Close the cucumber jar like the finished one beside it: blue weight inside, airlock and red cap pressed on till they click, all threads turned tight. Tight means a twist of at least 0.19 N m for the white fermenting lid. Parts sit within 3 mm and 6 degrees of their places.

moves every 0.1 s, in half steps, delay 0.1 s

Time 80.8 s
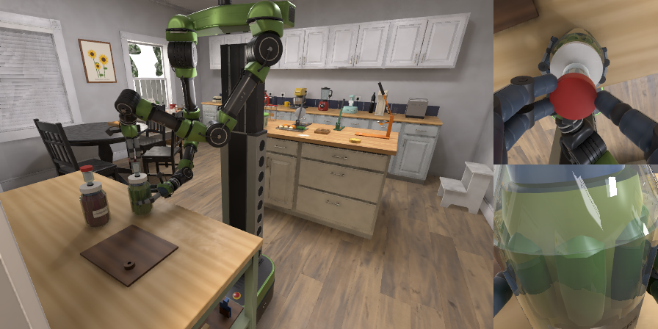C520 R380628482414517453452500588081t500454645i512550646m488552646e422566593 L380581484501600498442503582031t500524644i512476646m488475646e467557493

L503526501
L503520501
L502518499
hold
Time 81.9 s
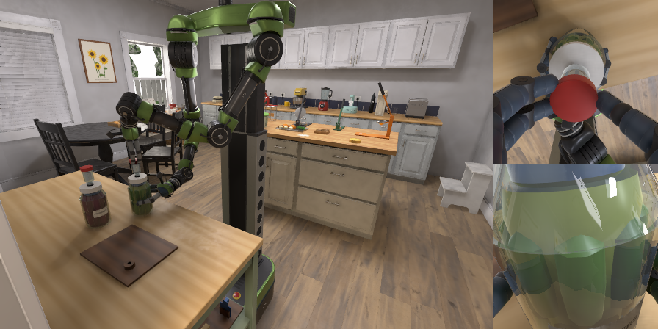C520 R380628482414517453452500588081t500454645i512550646m488552646e422566593 L381583484501600497442503582031t500524644i512477646m488476646e468557493

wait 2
Rt500526497i500481499m500478500 Lt500479492i500518494m500518494
Rt500509500i500494500m500492501 L502498499t500493498i500506499m500506499
Rt500499500i500501500m500501500 Lt500501500i500499500m500499500
Rt500498500i500502500m500502500 Lt500502500i500498500m500498500
Rt500497500i500503500m500503500 Lt500503500i500497500m500497500
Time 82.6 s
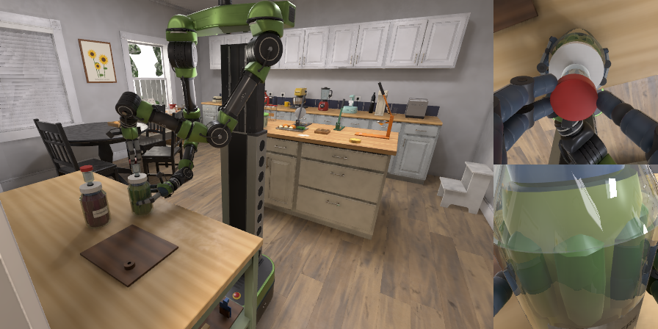C520 R380628482414517453452500588084t500452645i512552646m488554646e422566593 L381582484501600497442503582035t500526644i512475646m488474647e468557493

Rt500497500i500504500m500504500 Lt500503500i500496500m500496500
Rt500486500i500511500m500510500 Lt500507501i500492500m500493500
R504498502t500480500i500514501m500513501 L504496502499502503500t500505501i500494500m500495500
R514496507i500512501m500511501 L506478501495506510500t500508501i500491500m500492500
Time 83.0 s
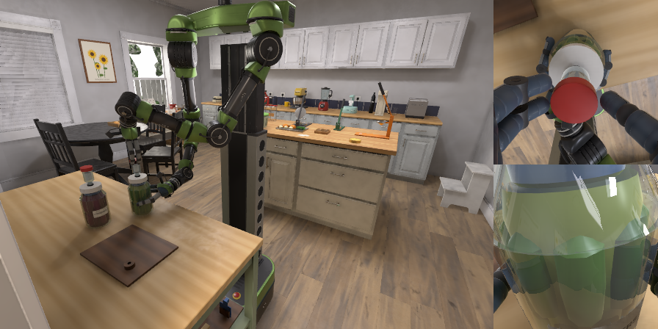C520 R380628482414517453452500588101t500443646i512560646m488561646e422566593 L380582483501600497442503582045t500532645i512470646m488468647e468557493

R526494514i500506500 L507458503490512521500t500506501
R536492520m500501500 L512442504486518530500
R540490522 L520438506487522535500
R551486527 L546444509485522536500t500501500
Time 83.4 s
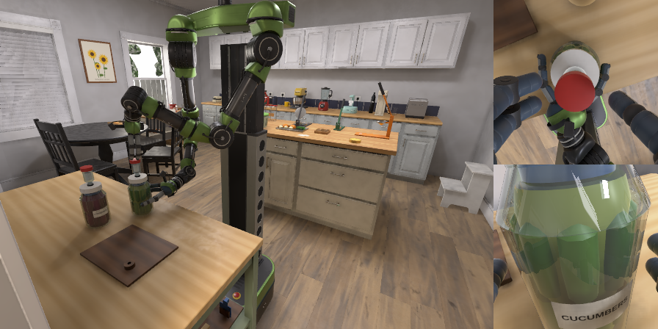C520 R384627484414517453452500588122t500430645i512569647m488569647e420566595 L381575484487599492449500586058t500538646i512463646m488462647e470559494

R561484532 L571450511485522536500
R571482537 L595458515485522536500
R574480538 L603462517485522536500
R564482533 L595468515486520530500
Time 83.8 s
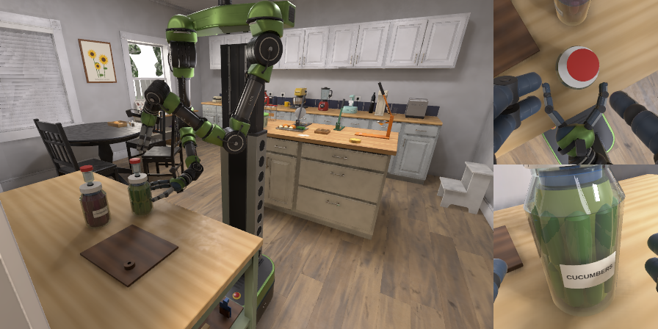C520 R394624490414517452452500588122t500430645i512569646m488569647e410564597 L392567486465593486461498592059t500539646i512463646m488462647e484565497

R548488526 L577474513489516524500
R527492516 L548484508493510514500
R513496509 L522492505497504507500
hold
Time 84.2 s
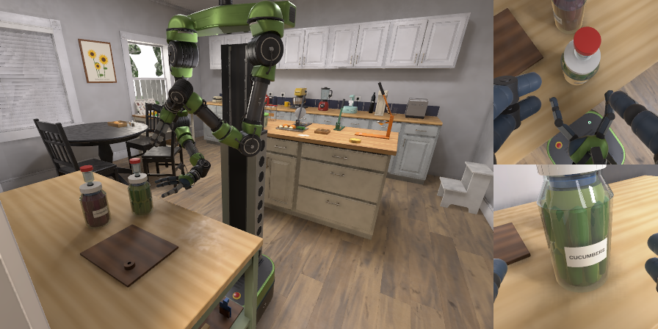C520 R402622494414517452452500588122t500430645i512569646m488569647e401564594 L404562487451586484469500595059t500539646i512463646m488462647e499569501

hold
hold
hold
hold
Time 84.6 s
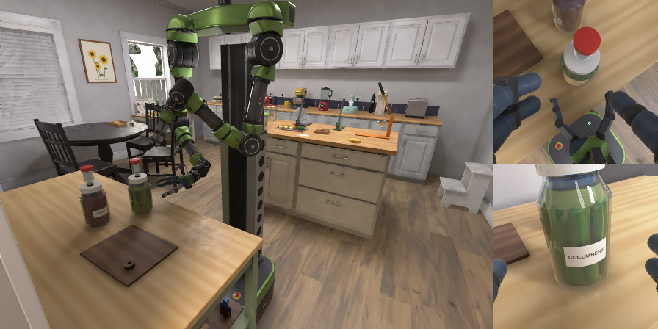C520 R402622494414517453452500588122t500430645i512569646m488569647e400564594 L404562488451586484469500595059t500539646i512463646m488462647e500569501

hold
hold
hold
hold
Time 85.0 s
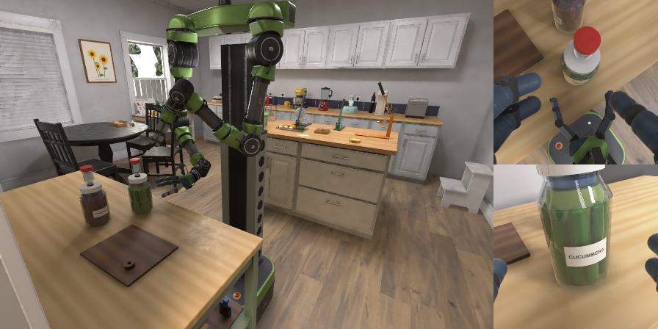C520 R402622494414517453452500588122t500430645i512569646m488569647e400564594 L404562488451586485469500595059t500539646i512463646m488462647e500569501

hold
hold
hold
hold
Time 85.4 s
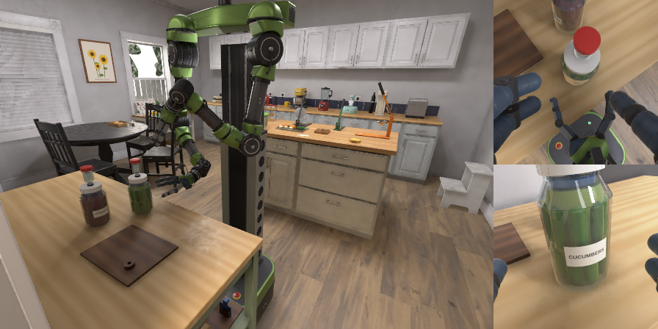C520 R402622494414517453452500588122t500430645i512569646m488569647e400564594 L404562488451586485469500595059t500539646i512463646m488462647e500569501

done
